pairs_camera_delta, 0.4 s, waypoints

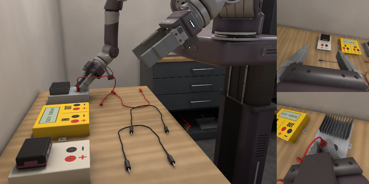R -261 -26 1063, -57 77 -29, -67 -23 71, 31. L 12 -80 507, -78 62 3, -18 -28 94, 94. Base. Camera 1215, 0 -95 -30

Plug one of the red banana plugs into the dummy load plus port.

R: position x=+33 y=-75 z=+7 rotation rx=+2.3 ry=+10.7 rz=+0.2 | L: position x=+1 y=+0 z=+0 | base forward=+0 left=+0 turn_left=+0.0
